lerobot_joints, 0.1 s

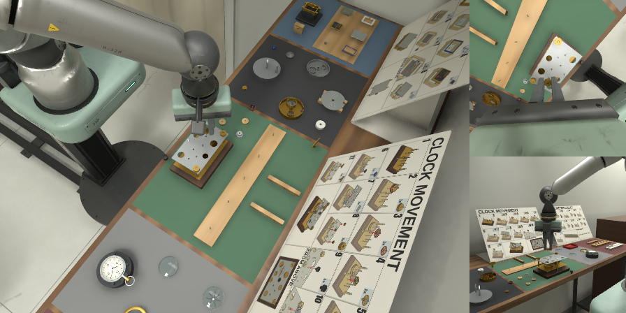R joints 50 33 73 122 -40 54 -82, 440 61 968, 0 0 -100, -79 -61 0, 14. Torso joints 516. Base. Camera 693 -234 1586, -23 39 -89, 85 53 1
{"j1.pos": 50.1, "j2.pos": 33.2, "j3.pos": 72.8, "j4.pos": 122.3, "j5.pos": -40.2, "j6.pos": 54.2, "j7.pos": -82.1, "grip.pos": 12, "t1.pos": 515.8, "forward.pos": 0.0, "left.pos": 0.0, "turn_left.pos": 0.0}

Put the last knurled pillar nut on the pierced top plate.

{"j1.pos": 59.2, "j2.pos": 34.3, "j3.pos": 81.1, "j4.pos": 127.1, "j5.pos": -41.9, "j6.pos": 55.4, "j7.pos": -96.2, "grip.pos": 0, "t1.pos": 516.2, "forward.pos": 0.1, "left.pos": 0.0, "turn_left.pos": 0.0}
